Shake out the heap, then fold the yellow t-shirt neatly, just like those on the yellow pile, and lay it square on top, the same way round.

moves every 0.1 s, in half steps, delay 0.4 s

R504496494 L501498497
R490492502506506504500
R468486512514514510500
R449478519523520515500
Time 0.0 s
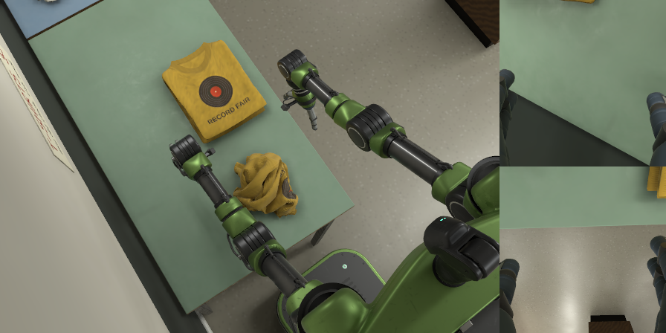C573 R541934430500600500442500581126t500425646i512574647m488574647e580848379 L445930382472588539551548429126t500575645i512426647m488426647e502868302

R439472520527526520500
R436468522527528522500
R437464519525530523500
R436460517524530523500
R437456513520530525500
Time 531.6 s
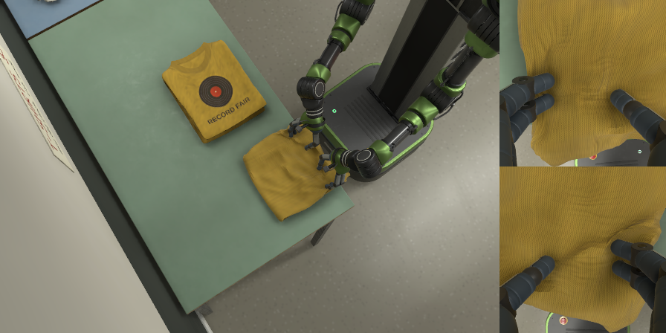C573 R544974418468591473433499574057t500463646i512536647m488537646e592916520 L565975383464591480453501588056t500537645i512464647m488464647e656916436

hold
hold
hold
Rm500498501 Lm500501500
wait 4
Rm500499500
hold
hold
hold
R502486506498500501500m500499499 L506486504501498502500
R503468507494500502500 L508470504500498504500
R503454509 L510454503498500507500
R503446509493500505500 L509446501496500508500m500500499
R502444510493500505500m500501500 L507444502495500508500
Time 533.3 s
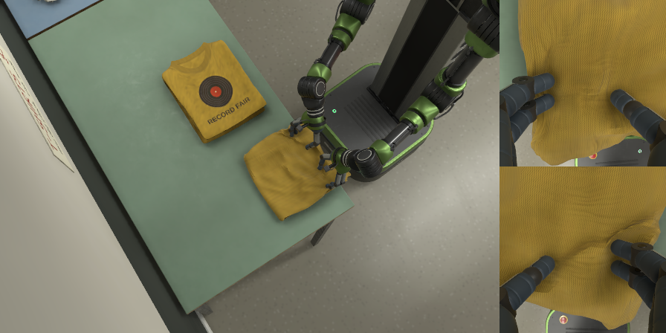C573 R544974418468591473433499574056t500463646i512536647m488536647e593916521 L565975383464591480453501588056t500537645i512464647m488464647e657917437

R502448510493500505500 L507448502496500508500m500499500
R501462508 L505462502498500505500
hold
hold
hold
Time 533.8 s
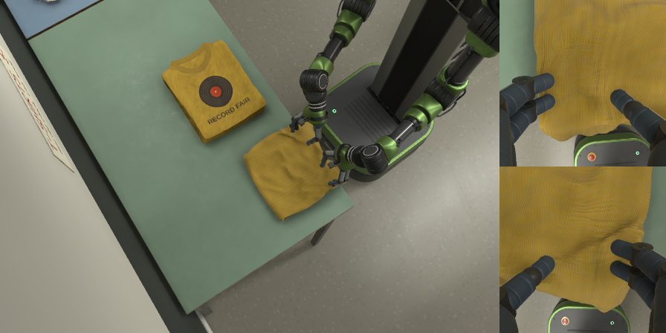C573 R544965420466589470433500574056t500463646i512536647m488535646e595917524 L567966383460589479453500588056t500537645i512464647m488465646e659917439

hold
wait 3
R508498510502490510500t500494500i500506500m500506501 L510496505490508502500t500506500i500494500m500495500
R515496518504482518500t500492500i500508500m500508501 L521494509482518503500t500508500i500492500m500493500
R522494524507474525500 L530492512474524503500m500493500
R523494528509472529500m500504500 L533492515471528502500
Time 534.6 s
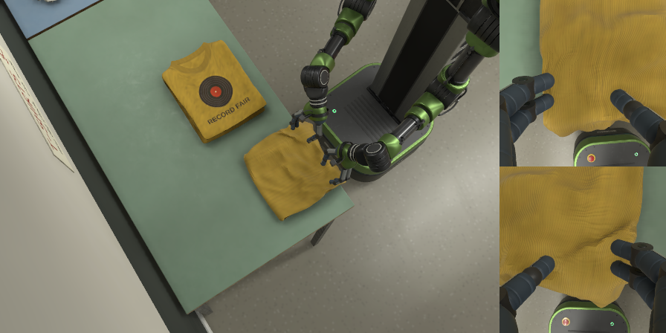C573 R544961420466588468433500574056t500463646i512536647m488535646e595917525 L567962383459588478453500588056t500537645i512464647m488463647e660917440

R523494528507470530500 L535492513471528502500
R524496530507470530500 L533494513470528500500
R521494528507470530500 L533494513470528500500
R521496528509470529500 L533492513469528503500
R521494528509470529500 L535492513469528503500
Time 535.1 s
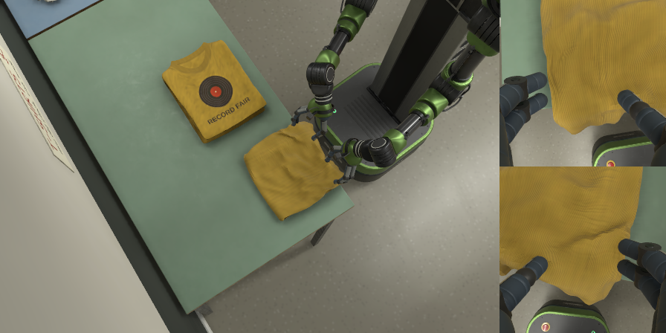C573 R547960424458584466424488564071t500455646i512543647m488543647e598917529 L571961385454584472465512593071t500544645i512457647m488457647e664917444

R522494530509470529500 L535492513471528502500
R524494530507470530500 L535492513471528502500
R524494530507470530500 L533494513470526500500
R521496528507472530500 L533494513468526501500
R521496528509472529500 L532496512468526501500
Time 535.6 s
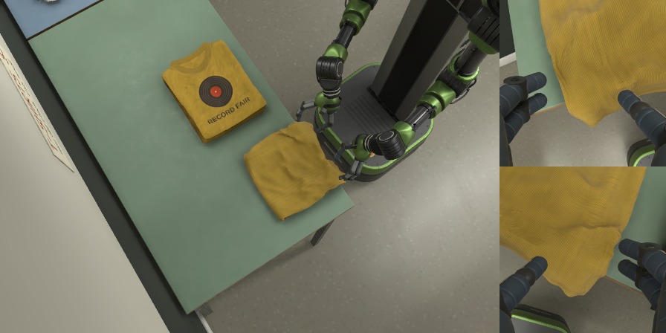C573 R551959429449577461417468546071t500455646i512543647m488543647e601917536 L578960387446576465483531593072t500545645i512456647m488456647e671917450

R522508524511474530500 L529506510468526501500
R520518518512478532500 L525518510465524498500
R518528515514480533500 L521526509463522497500
R517532511515482535500 L519532512461520498500
R515532511516482537500 L517534511461520498500
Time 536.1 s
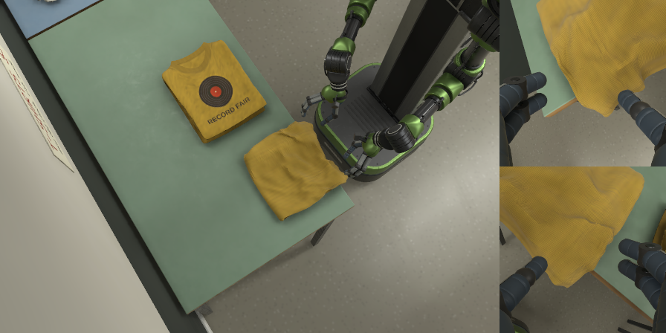C573 R555959434443568453418449526071t500455646i512543647m488544647e605917544 L584959389438568460500551586072t500545645i512456647m488456647e677916457

R518534513516484537500 L517534511461520498500
R518534513515484535500 L519534510461520498500
R517534511515484535500 L519534510461520498500
R515534511515482535500 L519534510461520498500
R515534511515482535500 L519534510461522498500
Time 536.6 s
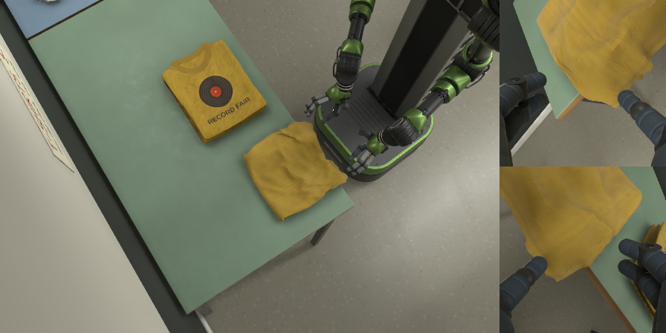C573 R558964437435558452430429509071t500455646i512543647m488544647e604916549 L588964390433557454513571569072t500545645i512456647m488456647e684914463

R516534513515482535500 L519534510461520498500
R518534513515482535500 L518534508461520498500
R518534513516482537500 L518534508461520498500
R515532511515484535500 L516532509463520497500
R511522507509488524500 L512524508473514497500
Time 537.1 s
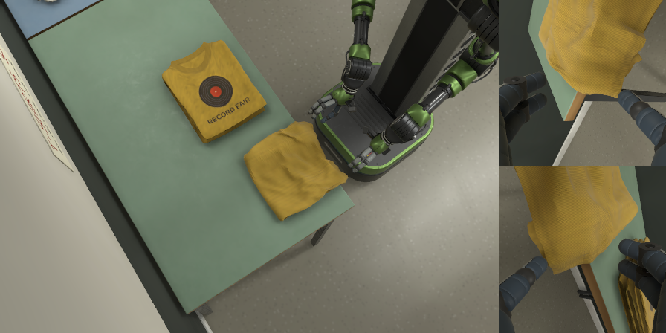C573 R561971439427546449450414494071t500455646i512543647m488544647e603916551 L591971392426545450522587545072t500545645i512456647m488456647e691911467

R506512504505494513500
hold
L502500499
hold
hold
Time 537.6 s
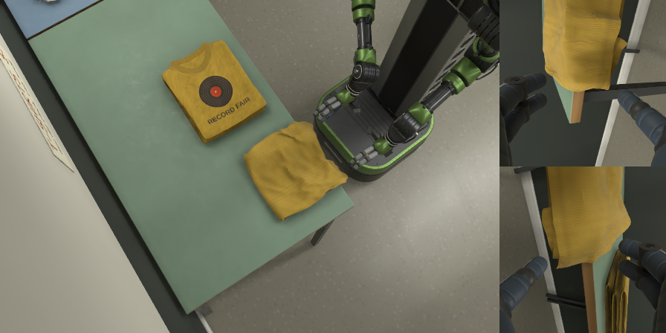C573 R564977441424534444472406481071t500455646i512543647m488544647e600916551 L594977394420534450528594519072t500545645i512456647m488456647e695910470

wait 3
R500500500
hold
hold
R496506501494496507500t500491500i500509500m500509500 L497506503494496507500t500509500i500492500m500492500
R494514502488492513500t500487500i500514500m500513500 L494512502488494513500t500513500i500487500m500487500
R493520503484490519500i500512500 L493518505484492519500t500512500
R493520503482488522500m500507499 L493520503483490523500
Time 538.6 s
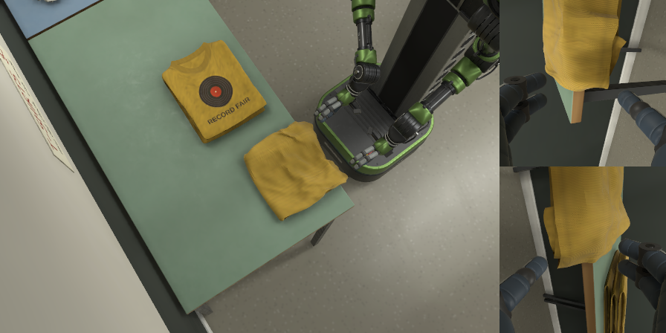C573 R564977441424534445472406480071t500455646i512543647m488544647e600916551 L594977393420534450528594518072t500545645i512456647m488456647e695910470

R494520502481488522500 L493520503483490523500
R494520502481488522500 L493520503483490523500
R494520502482488520500 L493518505482490522500
R494518502484488519500 L493518505484492521500
R494516502485488516500 L491516505486492520500
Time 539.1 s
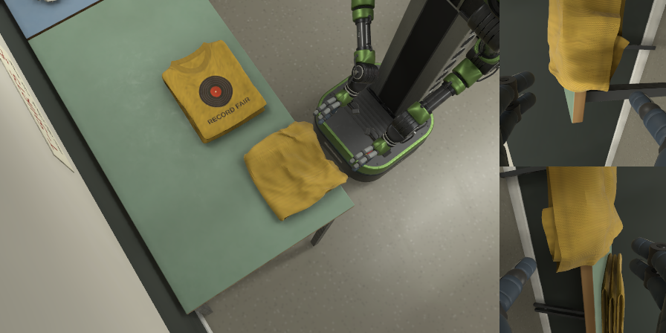C573 R563980441424523439482403486096t500443646i512556647m488556647e600916552 L593979394420523444520597512096t500557646i512444647m488444647e696910467

R494516502485490516500 L491516505488494519500
R496514501487490516500 L493514505489494517500
R496516500487490516500 L493514503489494517500
R496516500485490516500 L493516503487492518500
R493516498486492514500 L490512502487492518500
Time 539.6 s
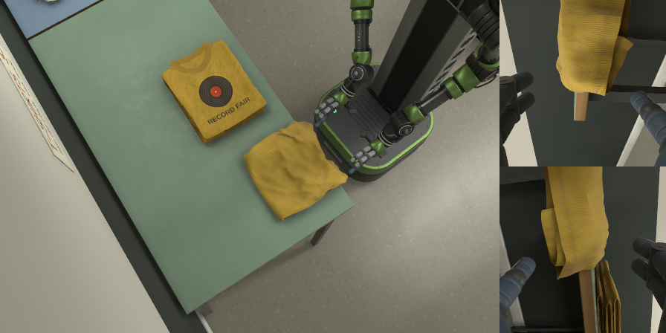C573 R561983441427504431496400498097t500442646i512557647m488557646e600916551 L592983394422504437504600501098t500558646i512444647m488444647e695911461

R486510490491494510500 L481506494490496514500
R478504481 L474500486
R472502476 L471498479
R471500474 L470498477
R471500474 L469500475
